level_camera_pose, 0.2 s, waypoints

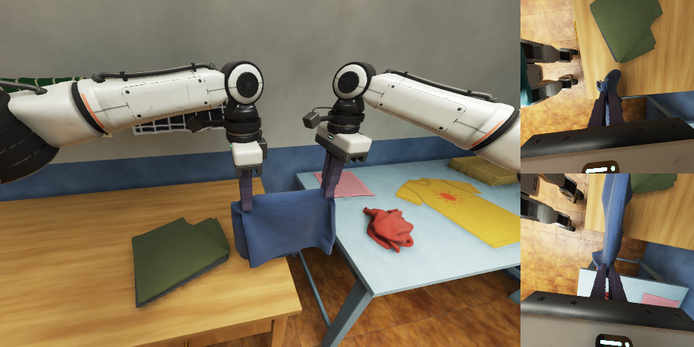R 177 285 367, 0 100 -1, -21 1 98, 7. L -34 284 318, -1 100 0, -23 0 97, 7. Base. Head 0 32. Camera 1387, 0 53 85, 100 0 0
R544571342500600499479501598007 L492571330499600500477500597007 B500500500 E500500

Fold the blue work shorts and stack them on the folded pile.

R544571342500600499479501598006 L491571330499600500477500597005 B508501562
